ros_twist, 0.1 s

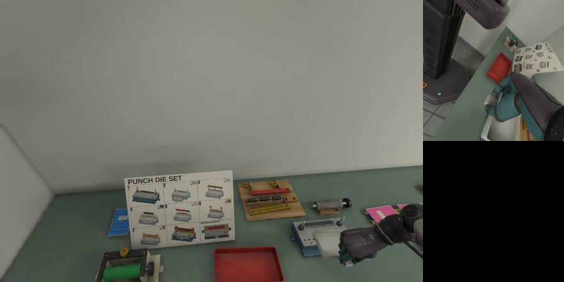R 258 -315 155, 2 1 -100, 2 100 1, 9, tips 17 29 124, 15 62 125, 6 45 63, -10 43 56, -22 42 51. Base. Camera 26 142 846, 79 -8 -61, -10 -100 0

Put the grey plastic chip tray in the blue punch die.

twist: {linear: {x: -0.052, y: -0.095, z: -0.194}, angular: {x: 0.01, y: 0.04, z: 0.02}}
gripper: {position: 0.000}
thumb: {thumb_x: 0.000, thumb_y: 0.000, thumb_z: 0.000}
index: {index_x: 0.000, index_y: 0.000, index_z: 0.000}
middle: {middle_x: 0.000, middle_y: 0.000, middle_z: 0.000}
ring: {ring_x: 0.000, ring_y: 0.000, ring_z: 0.000}
little: {little_x: 0.000, little_y: 0.000, little_z: 0.000}
cmd_vel: {linear: {x: 0.000, y: 0.000}, angular: {z: 0.00}}
